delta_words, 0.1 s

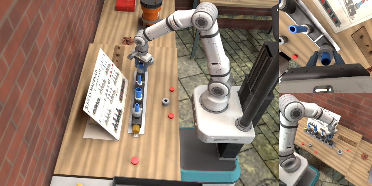R 18 1156 1121, 0 100 0, -77 0 63, 51. Base. Camera 1276, 1 78 63, 100 -1 0

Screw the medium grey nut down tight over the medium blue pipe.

R down 13 tipaway 0 close 6 B500500500
